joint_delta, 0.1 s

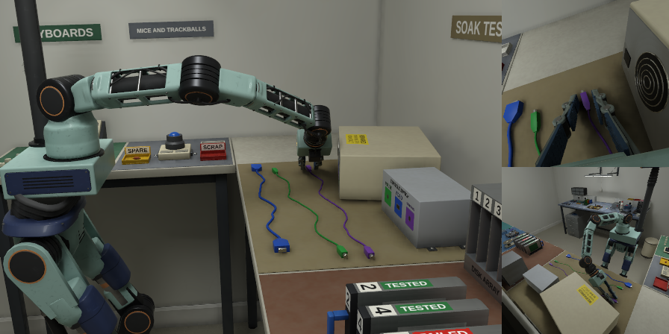R joints -154 -80 -124 64 -5 49 90, 683 214 26, 7 77 -64, 100 -9 0, 29. Torso joints 380. Camera 387 -1313 481, 7 96 -28, 100 -8 -3

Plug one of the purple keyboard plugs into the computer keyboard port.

R500500500500500500500471
